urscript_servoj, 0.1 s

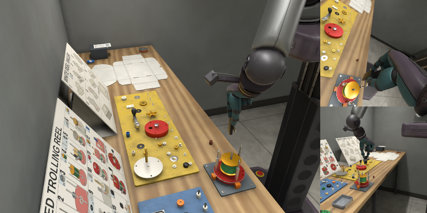R joints -51 54 -4 100 -18 60 162, 349 213 202, 0 -1 -100, -17 -99 1, 9, tips 14 31 124, 15 65 126, 7 44 64, -10 42 57, -22 42 52. Torso joints 882. Base. Camera 629 773 614, -11 -84 -53, -99 15 -3
servoj([-0.8959, 0.9458, -0.0684, 1.7387, -0.3184, 1.0497, 2.8222])
rq_move(231)
set_thumb([0.014, 0.031, 0.124])
set_index([0.015, 0.065, 0.126])
set_middle([0.007, 0.044, 0.064])
set_ring([-0.010, 0.042, 0.057])
set_little([-0.022, 0.042, 0.052])
set_torso([0.882])
set_base([0.000, 0.000, 0.0000])

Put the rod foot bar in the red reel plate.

servoj([-1.0133, 1.0638, -0.1401, 1.6142, -0.0801, 1.0945, 2.8779])
rq_move(255)
set_thumb([0.015, 0.037, 0.123])
set_index([0.016, 0.058, 0.124])
set_little([-0.021, 0.042, 0.052])
